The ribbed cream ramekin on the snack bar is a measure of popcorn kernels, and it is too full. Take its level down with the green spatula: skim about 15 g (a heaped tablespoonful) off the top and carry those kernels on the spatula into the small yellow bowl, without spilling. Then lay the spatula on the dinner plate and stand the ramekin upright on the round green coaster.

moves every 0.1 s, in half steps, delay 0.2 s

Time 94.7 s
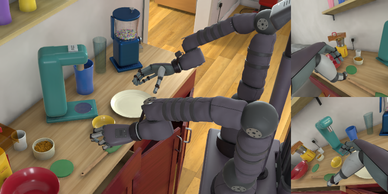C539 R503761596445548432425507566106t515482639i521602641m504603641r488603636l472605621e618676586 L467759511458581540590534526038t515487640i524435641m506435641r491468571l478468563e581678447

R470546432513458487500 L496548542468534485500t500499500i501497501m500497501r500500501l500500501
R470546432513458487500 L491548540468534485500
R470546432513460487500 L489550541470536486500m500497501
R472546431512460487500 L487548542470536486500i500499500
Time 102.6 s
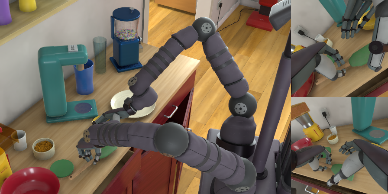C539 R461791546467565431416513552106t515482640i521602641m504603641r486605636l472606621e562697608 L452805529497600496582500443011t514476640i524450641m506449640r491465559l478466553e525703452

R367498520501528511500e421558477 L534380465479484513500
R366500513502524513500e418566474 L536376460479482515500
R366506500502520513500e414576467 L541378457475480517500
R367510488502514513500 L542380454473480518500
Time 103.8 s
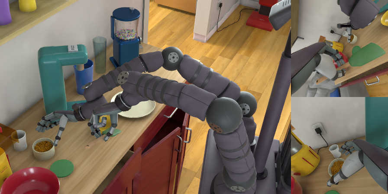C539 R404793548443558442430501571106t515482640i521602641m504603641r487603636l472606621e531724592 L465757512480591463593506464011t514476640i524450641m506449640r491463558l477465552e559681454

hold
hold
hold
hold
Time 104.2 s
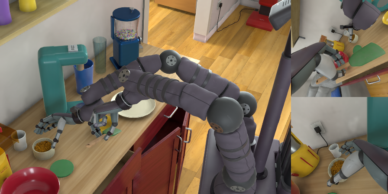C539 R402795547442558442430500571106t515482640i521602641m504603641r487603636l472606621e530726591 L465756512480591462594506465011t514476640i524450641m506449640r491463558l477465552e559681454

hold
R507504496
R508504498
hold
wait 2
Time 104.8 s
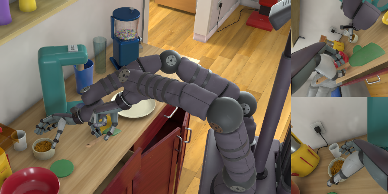C539 R403795547442558442430500571106t515482640i521602641m504603641r487603636l472606621e530726591 L465756512480590462594506465011t514476640i524450641m506449640r491463558l477465552e559681454

hold
R504508494
R499514489
R493522486
R490530485
R491536487
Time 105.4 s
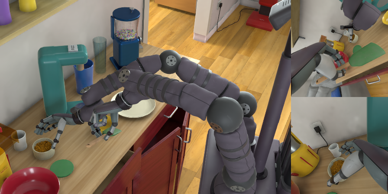C539 R402796547442558442430500571106t515482640i521602641m504603641r487603636l472606621e530727591 L465756512480590462594506465011t514476640i524450641m506449640r491463558l477465552e559681454

R496540487
R498540492
R503538492
R503530496
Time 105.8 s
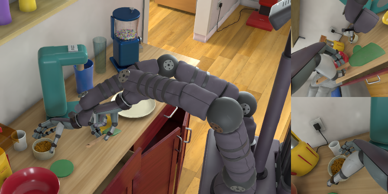C539 R400801545442558442430500571106t515482640i521602641m504603641r487603636l472606621e527731589 L465756512480590462594506465011t514476640i524450641m506449640r491463558l477465552e559681454

R505524497
hold
Lt503484496i497510496
R505504497
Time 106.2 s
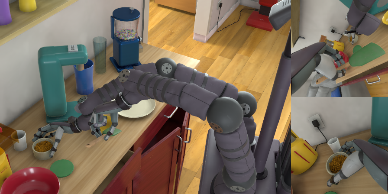C539 R400806545442558442430500571106t515482640i521602641m504603641r487603636l472606621e526734588 L465756512480590462594506465011t514476640i524450641m506449640r491463558l477465552e559681454

hold
hold
Rt500512500i500488500m500488500r500488500l500489500
hold
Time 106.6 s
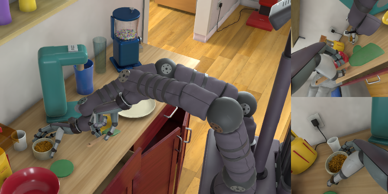C539 R400806545442558442430500571106t515482640i521602641m504603641r487603636l472606621e526734588 L465756512480590462594506465011t515476640i523450641m506449640r491463558l477465552e559681454

Rt500510500i500490500m500489500r500489500l500491499
Rt500504501i500498500m500501500r500497500
Rt500516502i500493500m500499499
Rt501530501i499486499m500495499
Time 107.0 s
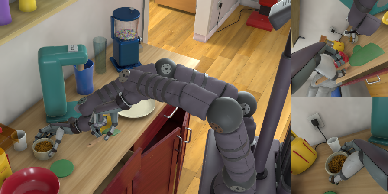C539 R400806545442558443430500571084t515493640i521592641m504591641r487591636l472594621e526734588 L465756512480590462594506465011t515476640i523450641m506449640r491463558l477465552e559681454

Rt501532500i499483499m500492499r501495500
Rt501534498i499479498m500488499r501494500l500496500
hold
Rr500494500
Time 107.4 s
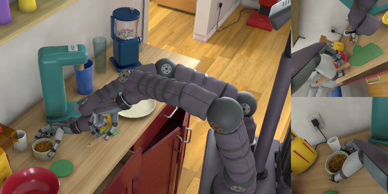C539 R400806545442558442430500571080t516497641i521592641m504592640r487591636l473592621e526734588 L465756512480590462594506465011t515476640i523450641m506449640r491463558l477465552e559681454

hold
Rt500533498
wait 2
R506500499t500532498i500481498m501491499
R506496499
R506488499t500530499
R508480498500498500500t500529499i499482499
R516468501501496502500t500528499i499483499m500492499
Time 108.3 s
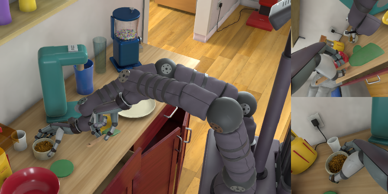C539 R400806545442558443430500571080t516496640i521591640m504591640r487590636l473590621e526734588 L465756512480590462594506465011t515476640i523450641m506449640r491463558l477465552e559681454

R525462505501492502500t501527499i499484499
R539456512500486500500 Lt501484496i498511495
R553454516500480500500t501525500i500485499
R565456523499474498500t501524500i500486499m500493499r501496500e539454556 L501502502
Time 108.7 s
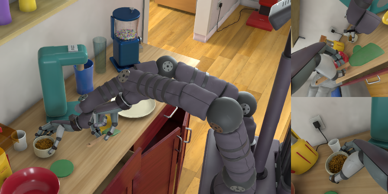C539 R401802545443558442429500570080t515496640i521591640m504591640r487590636l473590621e527731589 L465756512480591462594506465011t515476640i523450641m506449640r491463558l477465552e559681454

R578464530499470498500t501522501i500487500m500494500e544446547 L499502507498500501500
R584472538500466500500t501521501e545432518 L496504520496500502500
R589480547499462503500e543430501 L490506538492498502500
R595488555499458503500t501524500i499486499m500493499e542442508 L484508557488498504500
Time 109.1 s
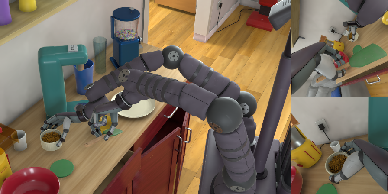C539 R410795548451558435421501561081t515496640i521591640m504591640r487590636l473589621e534722597 L465756512480590462594506465011t513476640i524451641m506449640r491463558l477465552e559681454

R601498564498456501500t501528500i499484499m500492499e538460521 L478510576485496505500
R601502568499454498500t502529499i499483498m500491499l500499500e533476530 L475514589483496506500t503484496
R598502572501452497500e526488534 L472516597480496505500
R593500574501452497500e520498535 L472516601480496505500
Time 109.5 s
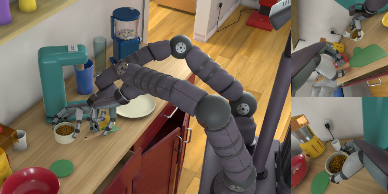C539 R423792556465557426409499542081t515495640i521591641m504591640r487590636l473589621e542712600 L463757520480588457594505466011t513476640i524451641m506449640r491463558l477465552e551683460

R590500578502452499500t501527500i500484499m501492499e513508536 L472516601480496505500
R585500581504454498500t501524500i500485499 L473516603481496507500
R578500580505458497500t501523500i500486499m501493499 L472518601481496507500
R570502572512460496500t501522500i499487499 L473518598481496507500
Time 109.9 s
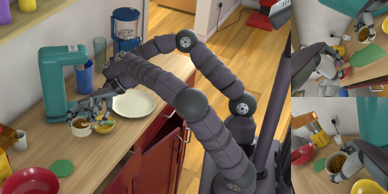C539 R439792567485558420402500518080t515496640i521590641m504591640r487590636l473589621e547709606 L458759536479582447595504468011t514476640i524451641m506449640r491463558l477465552e538689475

R563504563518464496500 L475522593482496504500
R555504553522470496500t501521501i499488500m500494500 L479524580485498505500
R548506543526474494500 L486526561488498504500
R540506536524478495500t501520501 L493526539493500504500t504484496
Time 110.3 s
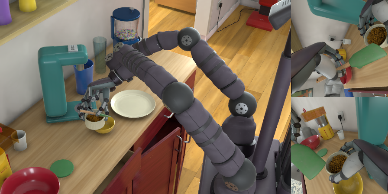C539 R451793580504562421400501496081t515495640i521590641m504591640r487590636l473589621e550709609 L453761552478576438595503470011t514476640i524451641m506449640r491463558l477465552e530698494

R530504525521482496500t502522500i500487499 L496522520
R522504518514488497500t502526500i500485499m500492499 L499518507498500501500
Rt502527500
Rt501525500
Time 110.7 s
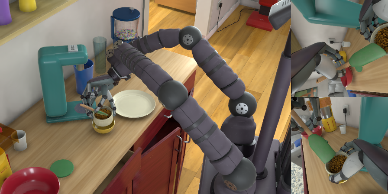C539 R459794587515571431402505483081t515495640i521591641m504591641r487590636l473589621e551707608 L451765560477572434595503470011t515476640i524450641m506449640r491463558l477465552e528704505

Rt501524500i499486499m500493499
hold
Rt501522500i499487499
hold
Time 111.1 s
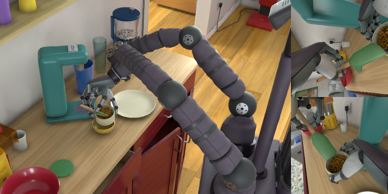C539 R460795588518573434402506481081t516495640i521590641m504591641r487590636l473589621e551707608 L451766561477571434596503471011t515476640i524450641m506449640r491463558l477465552e527705506

hold
R500498496t501521500m501494499
Ri500488499 L504500494
R500496496t500520500r500497499
Rt500519501i500489500m500495500
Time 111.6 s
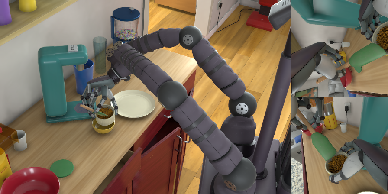C539 R460795588518573434402506481081t516495640i521590641m504591641r487589636l473589621e551707608 L451766561477571434596503471011t515476640i524450641m506449640r491463558l477465552e527705506

Rt500518501i500490500
Rt501517501
Li496511494
Rt501519501i500489499
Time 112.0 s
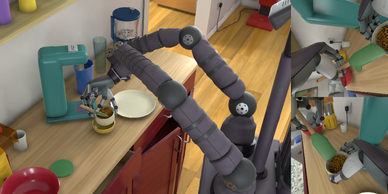C539 R460794588518573434402506481081t515495640i521591641m504591641r487589636l473589621e551707608 L451766560477571434596503471011t515476640i524450641m506449640r491463558l477465552e528705505

L503504501
R503500496503500501500 L504508504499500503500
L505514511
R502500495504500503500 L506518517
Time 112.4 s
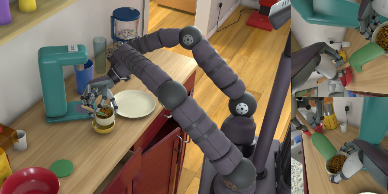C539 R460794588518573434402506481081t515495640i521590641m504591641r487589636l473589621e551707608 L451766561477571434596503471011t515476640i523450640m506449640r491463558l477465552e527705506

R502500495504500503500 L506522521498500501500
R502500495504500504500 L508526525
L510528524
R503498496502500504500 L508524521
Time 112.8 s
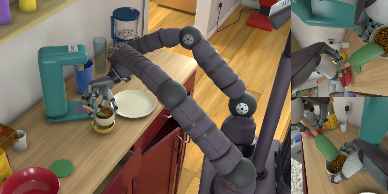C539 R460795588517574435402506481081t515495640i521590641m504591641r487589636l473589621e551706607 L451768563477571433596504471011t515476640i523450640m506449640r491463558l477465552e527707508

R503498496497500504500 L507522514504500500500
R503500496495500503500 L504518509508500498500
R503500496493500504500 L504518504513502498500
R503500496493498504500t502518501i499489500r500497500 L503518501513502496500
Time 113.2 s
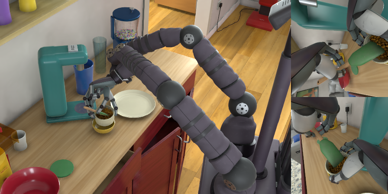C539 R460795587516575436402504481081t515495640i521590641m504591641r487589636l473589621e551706607 L452772567477570433596504471011t514476640i523450640m506449640r491463558l477465552e527710512

L501518497518502496500t503484497i498511496
L502516495521502494500
L501516493523502493500
Rt503520501m501494499 L501516488525502492500
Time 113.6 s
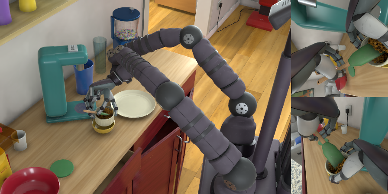C539 R460795587515573433402502480081t515495640i521590641m504591641r487589636l473589621e551707609 L452775569478575438595504470011t514476640i523450640m506449640r491463558l477465552e526710510

R501498497504500498500 L500518487527500491500
R501498497505500497500 L497518481529500490500
R501496497508502498500 L496520478532502488500
R503496496510502497500 L494520474535502489500
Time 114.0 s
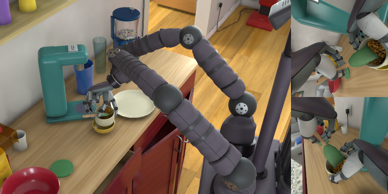C539 R460795587515573433402502480081t516495640i521590641m504591641r487589636l473589621e551707609 L452778568480583449595504470011t514476640i523451641m506450640r491463558l477465552e524708504

R502496495512500496500 L493524472537502488500
R502496495512500496500 L492524470538502487500
R502498495512500496500t501520500i500488499 L492524470538502487500
R503498496510500497500 L494520470537502488500
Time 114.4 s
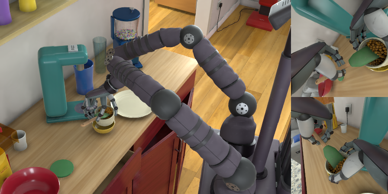C539 R460795587516575436402504481081t516495640i521590641m504591641r487589636l473589621e551705607 L451782566485592464595503470011t514476640i523451641m506450640r491463558l477465552e522706493

R502498495510500497500 L495520471535502489500
R503498496510500497500t500519501r501497500 L495518471533502490500
R503498496510500497500t500517501i500490500m500495499 L494518474531502491500
R503498496508502498500t500516501r501498500 L495514476529502490500
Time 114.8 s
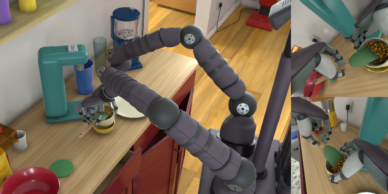C539 R460795587517578441402507481081t516495640i521590641m504591641r487589636l473589621e551704605 L450786563491598484595503469011t514476640i523451641m506450640r491463558l477465552e520705481

R501498497506500499500t500516501i499491500 L497512481523500493500
R503496496504500500500 L497508486517500494500
Rt500517501i499490500 L499506489512500496500
R504498498
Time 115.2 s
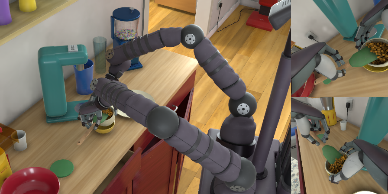C539 R460795587518581444402509482081t516495640i521591641m504591641r487589636l473589621e552703603 L449789560496600499595503469011t514476640i523450641m506450640r491463558l477465552e519706472

hold
Rt500518501i500489499
Rt500519501
hold
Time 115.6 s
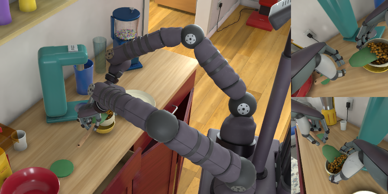C539 R460794587518581445402510482081t515495640i521591641m504591641r487589636l473589621e552702602 L448789559498600504595503469011t514476640i523450641m506450640r491463558l477465552e518707469

hold
hold
hold
Lt502483496
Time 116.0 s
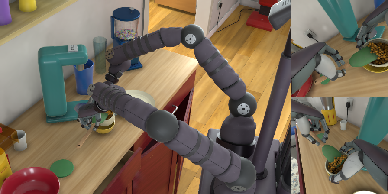C539 R460794587518581445402510482081t515495640i521590641m504591641r487589636l473589621e552702602 L448789559498600504595503469011t514476640i523450641m506450640r491463558l477465552e518707469

hold
hold
hold
hold
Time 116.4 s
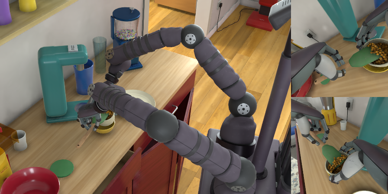C539 R460794587518581445402510482081t515495640i521590641m504591641r487589636l473589621e552702602 L448789559498600504595503469011t514476640i523451641m506450640r491463558l477465552e518707469

hold
hold
Rt502518501r500497500
hold
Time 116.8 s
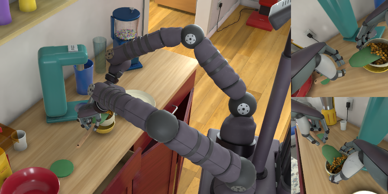C539 R460794587518581445402510482081t515495640i521590641m504591641r487589636l473589621e552702602 L448789559498600504595503469011t514476640i523451641m506450640r491463558l477465552e518707469

Lt503483496m500504499
hold
R503498501
R504498504 L502500495504500498500e490510512
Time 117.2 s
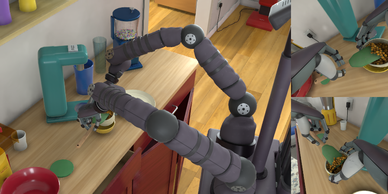C539 R460794587518581445402510482081t516495640i521590641m504591641r487589636l473589621e552702602 L448789559498600504595503469011t514476640i523451641m507449640r491463558l477465552e518707469

R506498513498500501500 L501500493509500496500
R509496522496500502500 L499500489513500496500
R514496538493500504500 L498500487513502496500m499505498
R519494551490500503500 L498500487512502496500
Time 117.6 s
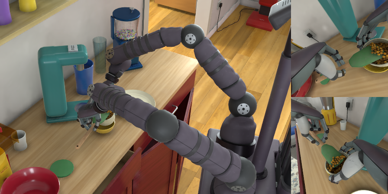C539 R460794588518581445402510482081t516495640i521590641m504591641r487589636l473589621e552702603 L448789559499600506595503469011t514476640i523451641m507449641r491463558l477465552e519707469

R522494563488500504500t500518501 L497504486
R524494566488500504500 L497510486504500498500
R521496556490500503500 L498522487
R517498543 L500536491497500499500
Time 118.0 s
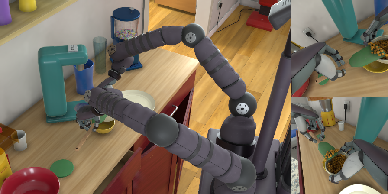C539 R462794595517579441402507481081t516495640i521590641m504591641r487589636l473589621e553704607 L448789558501599512595503468011t514476640i523451641m506449641r491463558l477465552e518707465

R512498523496500502500 L504546494494500496500
R508500512 L504548496490500494500
L504536498485500487500
L504522500480500479500
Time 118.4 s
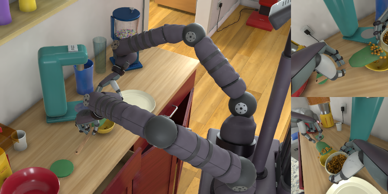C539 R465793603516577438402505481081t515495640i521590641m504591641r487589636l473589621e555706612 L447794557502599511595501468011t514476640i523451641m506449641r491463558l477465552e517709465

L504508503477500471500
R501498497 L502498504474502466500
L498494505474504462500
L496492506473504460500
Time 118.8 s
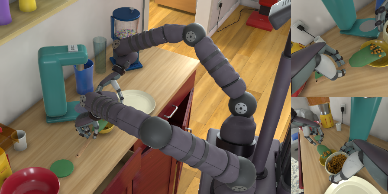C539 R465793604516576437402505481081t515495640i521590641m504591641r487589636l473589621e555706613 L448799556512599501594489469011t514476640i523451641m506449641r491463558l477465552e513714470

L494492505474504462500
L493492508474506466500
L493490508475506477500
L495488507476508487500
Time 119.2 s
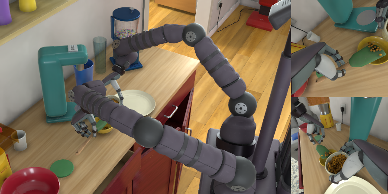C539 R465793604516576437402505481081t515495640i521590641m504591641r487589636l473589621e555706613 L448797557532594486589465471011t514476640i523451641m506449641r491463558l477465552e508723480

L496482506479508504500
L500478504482508518500
L504472503485508532500
L508468503488508539500
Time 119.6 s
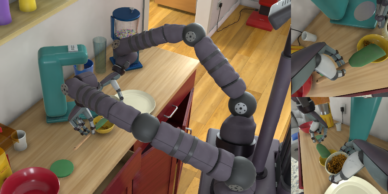C539 R465793604516576437402505481081t515495640i521590641m504591641r487589636l473589621e555706613 L447795558540587473584453473011t514476640i523451641m506449641r491463558l477465552e507730493

L513468503491506545500
L516468501492506547500
L518466500492506547500
L520464499492506547500
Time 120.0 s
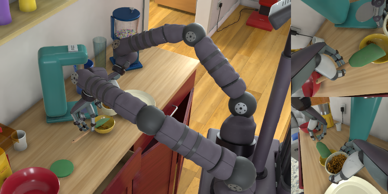C539 R465793604516576437402505481081t515495640i521590641m504591641r487589636l473589621e555706613 L446790559522591464591467473011t514476640i523451641m506449641r491463558l477465552e511721493

L519452497489504541500
L518438496487504538500
L514422493486502530500
L513412491483502524500
